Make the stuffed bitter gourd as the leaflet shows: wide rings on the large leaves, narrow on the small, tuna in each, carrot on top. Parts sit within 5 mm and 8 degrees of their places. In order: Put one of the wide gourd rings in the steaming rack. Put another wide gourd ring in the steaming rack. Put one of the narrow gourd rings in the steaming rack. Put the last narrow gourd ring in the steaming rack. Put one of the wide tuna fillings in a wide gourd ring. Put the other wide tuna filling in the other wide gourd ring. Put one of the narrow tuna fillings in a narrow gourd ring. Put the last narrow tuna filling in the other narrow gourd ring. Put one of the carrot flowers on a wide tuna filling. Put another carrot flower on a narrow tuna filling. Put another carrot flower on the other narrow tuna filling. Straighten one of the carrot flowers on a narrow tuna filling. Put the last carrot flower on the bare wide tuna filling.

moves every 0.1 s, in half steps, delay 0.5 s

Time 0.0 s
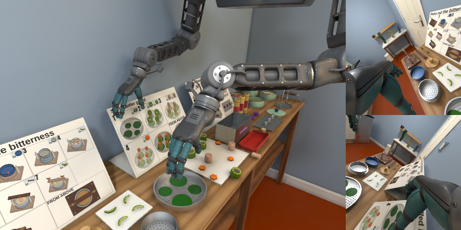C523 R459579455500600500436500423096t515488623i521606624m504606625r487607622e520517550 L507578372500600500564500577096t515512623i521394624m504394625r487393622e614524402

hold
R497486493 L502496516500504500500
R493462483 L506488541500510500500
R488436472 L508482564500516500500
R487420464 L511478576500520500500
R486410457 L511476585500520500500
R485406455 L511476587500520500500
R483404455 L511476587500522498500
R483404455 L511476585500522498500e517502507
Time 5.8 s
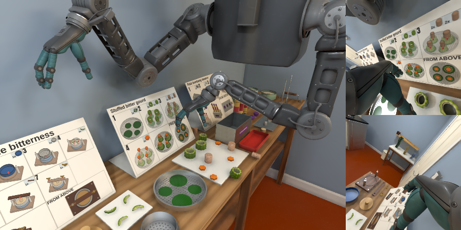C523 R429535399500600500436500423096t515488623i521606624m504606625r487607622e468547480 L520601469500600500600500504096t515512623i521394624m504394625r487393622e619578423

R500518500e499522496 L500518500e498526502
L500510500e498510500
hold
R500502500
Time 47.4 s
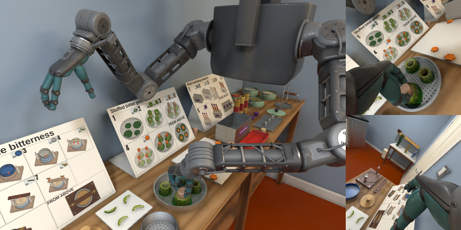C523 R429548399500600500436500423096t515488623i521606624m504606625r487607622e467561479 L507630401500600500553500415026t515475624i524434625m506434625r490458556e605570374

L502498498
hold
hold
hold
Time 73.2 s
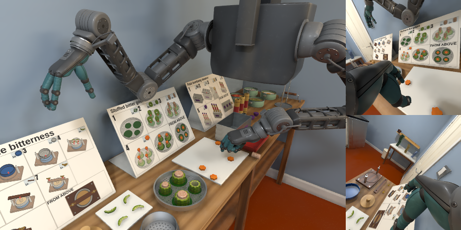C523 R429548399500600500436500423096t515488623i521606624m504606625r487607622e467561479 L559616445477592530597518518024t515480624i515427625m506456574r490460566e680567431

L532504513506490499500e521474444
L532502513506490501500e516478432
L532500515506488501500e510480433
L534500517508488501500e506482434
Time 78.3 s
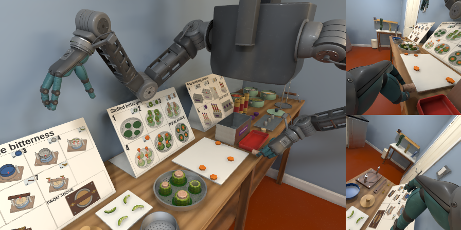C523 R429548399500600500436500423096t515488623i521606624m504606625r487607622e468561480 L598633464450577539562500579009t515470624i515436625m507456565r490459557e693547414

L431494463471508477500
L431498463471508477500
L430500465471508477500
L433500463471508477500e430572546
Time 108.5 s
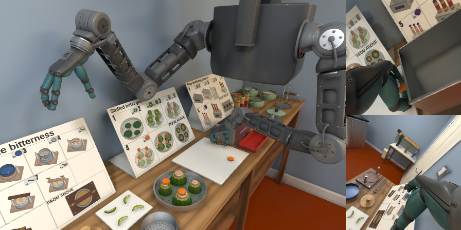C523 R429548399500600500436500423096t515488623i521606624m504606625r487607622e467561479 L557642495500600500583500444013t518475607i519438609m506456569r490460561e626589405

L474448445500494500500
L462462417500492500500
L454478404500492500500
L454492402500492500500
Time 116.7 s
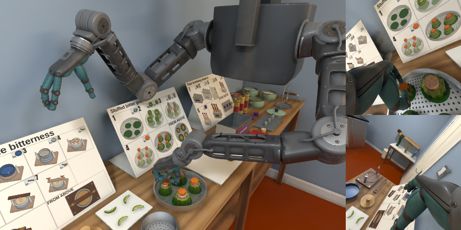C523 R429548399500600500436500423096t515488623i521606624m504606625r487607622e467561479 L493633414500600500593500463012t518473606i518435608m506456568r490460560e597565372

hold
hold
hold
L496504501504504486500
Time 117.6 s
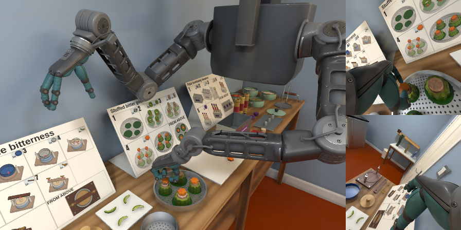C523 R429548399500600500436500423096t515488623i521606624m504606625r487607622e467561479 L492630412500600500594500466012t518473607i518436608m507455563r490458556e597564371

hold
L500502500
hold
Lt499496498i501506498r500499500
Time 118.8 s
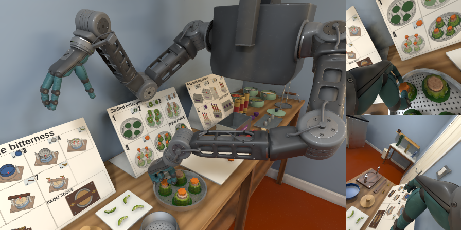C523 R429548399500600500436500423096t515488623i521606624m504606625r487607622e467561479 L491633413516599503591486462012t518473607i518436608m507455563r490457556e589562373

L579492553501500504500m500501505
L585496555499500506500r500501503
L589498556499500504500
L588500558499500504500m500500501
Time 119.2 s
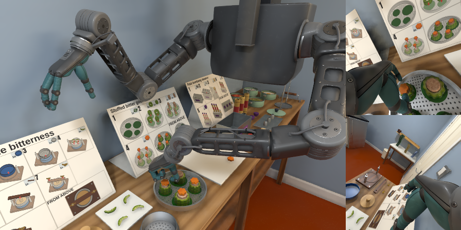C523 R429548399500600500436500423096t515488623i521606624m504606625r487607622e467561479 L493629414516599503591486462025t517482607i517426608m507456567r490459559e590561371

L586500558499500504500
L586500558499500504500
L587502556499500504500e557514509
L587502556499500504500
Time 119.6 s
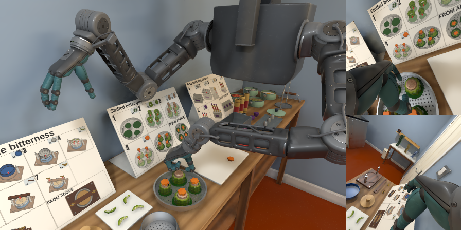C523 R429548399500600500436500423096t515488623i521606624m504606625r487607622e467561479 L509627424512599503592490462026t516482607i517425608m506457573r490460565e602563368

L587500556499502504500
L588500558499502504500
L588504558499500504500
L585510555499500504500
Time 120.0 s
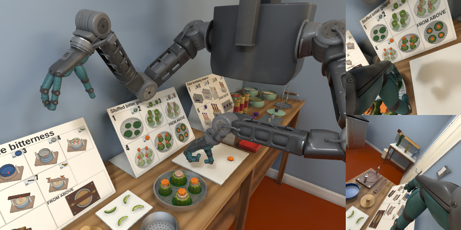C523 R429548399500600500436500423096t515488623i521606624m504606625r487607622e467561479 L528626436509600502592493462026t516482607i517425608m506457574r490460566e617567369

L577522550499500506500e556510529
L564536542e547506525
L542542527500500502500e531506521
L520542513500500502500e516504515
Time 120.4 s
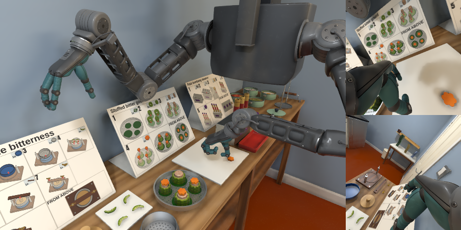C523 R429548399500600500436500423096t515488623i521606624m504606625r487607622e467561479 L546626448505600502592496462026t516482607i517425608m506457574r490460566e630571373

L508526503
L502508500
hold
hold
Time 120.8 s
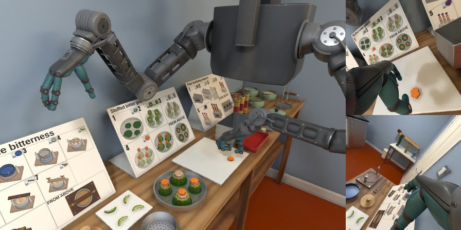C523 R429548399500600500436500423096t515488623i521606624m504606625r487607622e467561479 L563631459501600501593499462026t516482607i517425608m506457574r490460566e643573379

hold
L498502500
L498508500
L500510500498500502500
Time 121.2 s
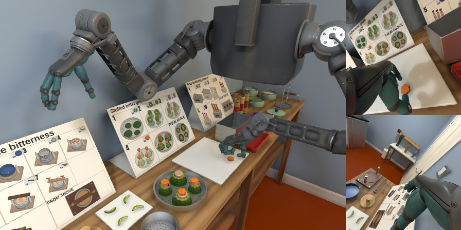C523 R429548399500600500436500423096t515488623i521606624m504606625r487607622e467561479 L566637461500600501593500463026t516482607i517425608m506457574r490460566e645573381

L500512500
L500512500
L498512498
L498510498
L498510500
L500508500
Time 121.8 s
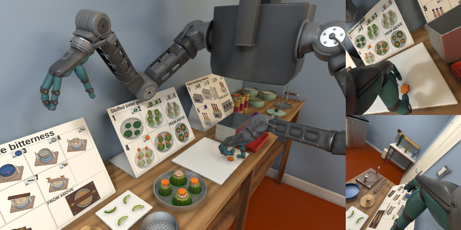C523 R429548399500600500436500423096t515488623i521606624m504606625r487607622e467561479 L565638461500600500593500463026t516482607i517425608m506457574r490460566e645574382

L500504500
hold
hold
Lt500495500i500505500
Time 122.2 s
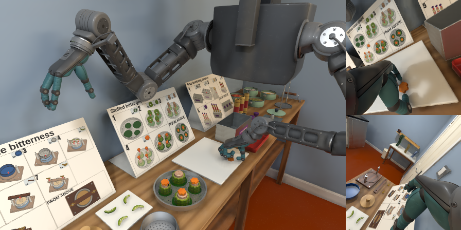C523 R429548399500600500436500423096t515488623i521606624m504606625r487607622e467561479 L565640461500600500593500463026t516482607i517425608m506457574r490460566e645574382

hold
Li500505500
Li501505500
Li501505500
Lt501497500i501505500
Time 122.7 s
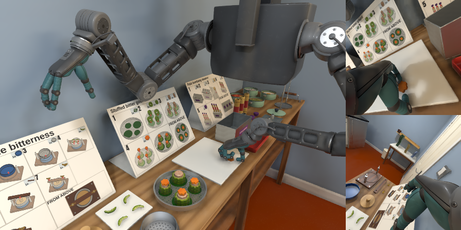C523 R429548399500600500436500423096t515488623i521606624m504606625r487607622e467561479 L565642461500600500593500463026t516482607i517425608m506457574r490460566e645574383

Lt501497500i501505500
Lt501496500i500505500
Lt500499499i500502499
Lt500496498i500504497m500500498r500499498
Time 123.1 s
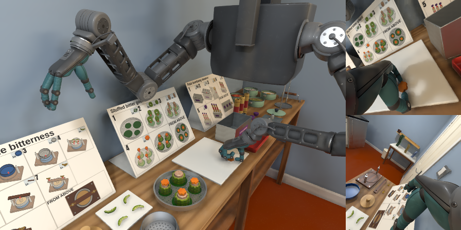C523 R429548399500600500436500423096t515488623i521606624m504606625r487607622e467561479 L565642461500600500593500463018t516477607i517431608m506457574r490460566e645574383

Lt500494497i501506496m500500497r500500497
Lm500500497
Lt500493498i501509497m500500497r500500497
Lm500500497r500500497
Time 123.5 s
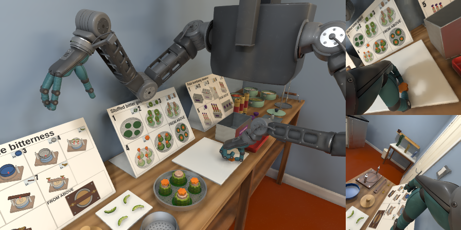C523 R429548399500600500436500423096t515488623i521606624m504606625r487607622e467561479 L565641461500600500593500463014t517475607i518436609m506457574r490460566e645574383

Lm500500497
Lt500494497m500500497r500500497
hold
L498496498m500500497r500499497
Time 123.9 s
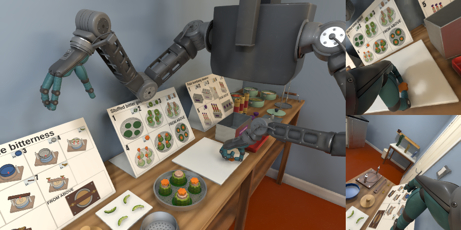C523 R429548399500600500436500423096t515488623i521606624m504606625r487607622e467561479 L565642461500600500593500463012t517473607i518436608m507457572r490460564e645574383

L494476497500498500500
L485456492500496500500m500500497r500499498
L461450480500490500500
L436458466500484500500
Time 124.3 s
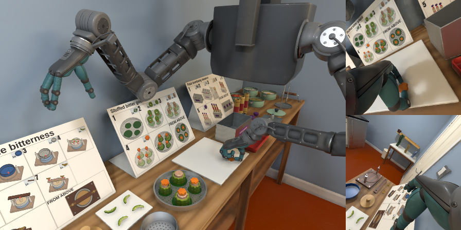C523 R429548399500600500436500423096t515488623i521606624m504606625r487607622e467561479 L565641461500600500593500463012t517473607i518436608m507456568r490460560e645574382

L420474457500482500500m500499499r499499499e451508488
L414488453498482500500e445508490
L411496450498482500500e446508496
L410498452500482500500e448508498
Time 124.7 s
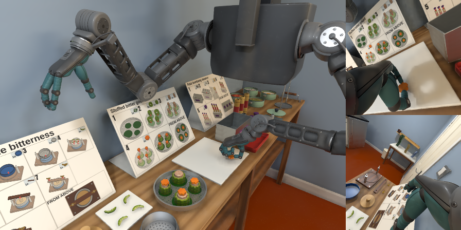C523 R429548399500600500436500423096t515488623i521606624m504606625r487607622e467561479 L564636460500600500593500464011t517473607i518436608m507456565r490459557e645574382

L413500450500482500500e447506500
L413498450500480502500e447506502
L412498452500480502500
L414500453500482500500
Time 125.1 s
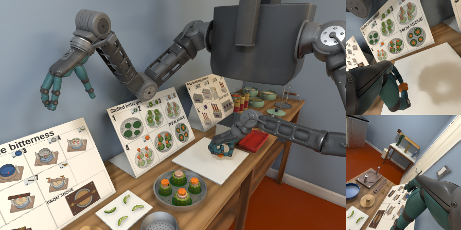C523 R429548399500600500436500423096t515488623i521606624m504606625r487607622e467561479 L548630451500600499597500476012t517473607i518436608m507456563r490458556e635575380

L418500455500482500500
L425500458500484502500
L442500467500488502500
L459498476500492500500e469496501
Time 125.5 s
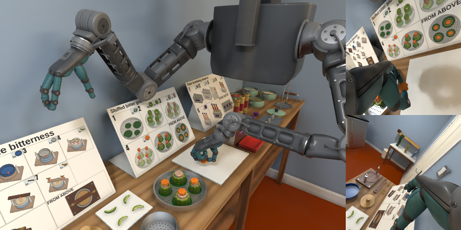C523 R429548399500600500436500423096t515488623i521606624m504606625r487607622e467561479 L528630440500600499599500490012t517473607i517436608m507455563r489458556e623577380

L479498489500496500500e482496497
L494500497e494498499
hold
hold
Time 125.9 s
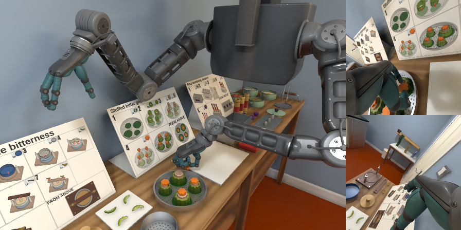C523 R429548399500600500436500423096t515488623i521606624m504606625r487607622e467561479 L510630431500600500600500503012t517473607i517436608m507455563r489458556e612578382

hold
L500502500
L498512500502502498500
L496520499503504496500
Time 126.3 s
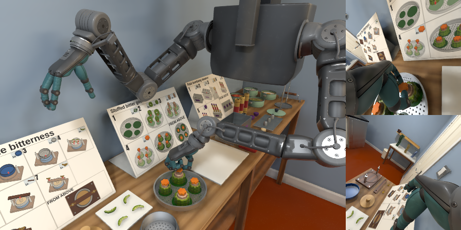C523 R429548399500600500436500423096t515488623i521606624m504606625r487607622e467561479 L505630427500600500600500507012t517473607i517436609m507455563r489458556e608577382

L498514500502502498500
hold
hold
hold
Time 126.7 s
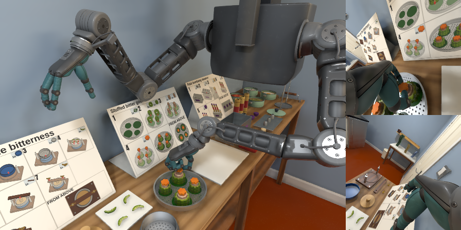C523 R429548399500600500436500423096t515488623i521606624m504606625r487607622e467561479 L505630427500600500600500506012t517473607i517436609m507455563r489458556e608577382

L498502500t499496498i501507497r500499500
Lt500499499i501502499r500499500
Lt500501500i500499500r500501500
L500496500t500504500i500497500r500501500
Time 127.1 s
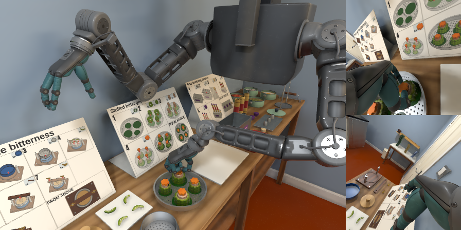C523 R429548399500600500436500423096t515488623i521606624m504606625r487607622e467561479 L505633427501600501600499505012t517473607i517436609m507455563r489458556e608577382

L500478500t499506501i499495500
L500454498t498512500i498486499m500501505r500501504
L502430490t498508499i498489499m500500506r501501505
L505416479t499504499i499493499m500500506r500500507
L515420454t500500499i500499499m500500506r500501506e513466455
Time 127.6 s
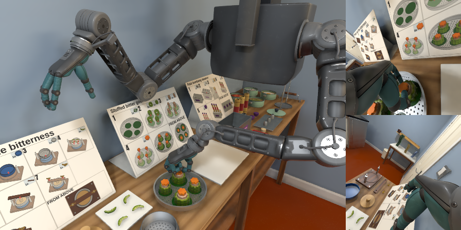C523 R429548399500600500436500423096t515488623i521606624m504606625r487607622e467561479 L505633427501600501600499505013t517473607i518435609m507455563r489457556e608577382

L521434428498500500500i500501500m500501505r500501505
L525462413
L527486413500502502500
L523498427m500500501
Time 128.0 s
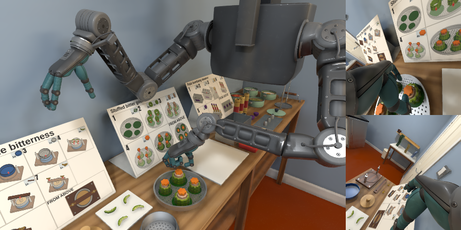C523 R429548399500600500436500423096t515488623i521606624m504606625r487607622e467561479 L505624427501600501600499505028t516483607i516423608m507456567r490459559e607576380

L516500446
L507502471
hold
hold
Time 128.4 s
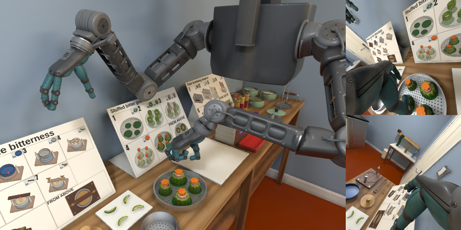C523 R429548399500600500436500423096t515488623i521606624m504606625r487607622e467561479 L509610413501600500600499505028t516483607i516423608m507457573r490460566e613568370

hold
hold
hold
hold
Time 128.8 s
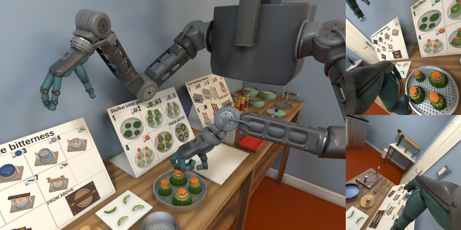C523 R429548399500600500436500423096t515488623i521606624m504606625r487607622e467561479 L513610401500600501600500504028t516483607i516423608m507457574r490460566e621564366

hold
hold
hold
hold
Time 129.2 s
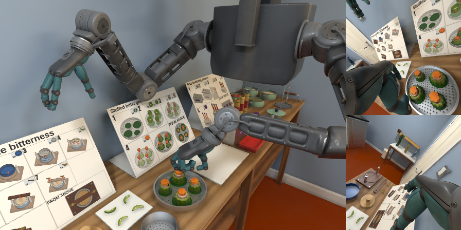C523 R429548399500600500436500423096t515488623i521606624m504606625r487607622e467561479 L513610401500600501600500504028t516483607i516423608m507457574r490460566e621564366

hold
hold
hold
hold
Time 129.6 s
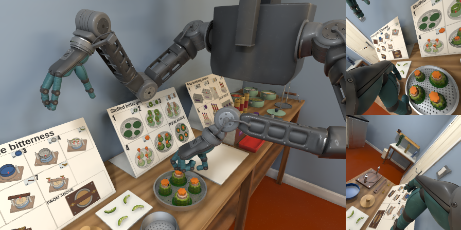C523 R429548399500600500436500423096t515488623i521606624m504606625r487607622e467561479 L513610401500600500600500504028t516483607i516423608m507457574r490460566e621564366

done
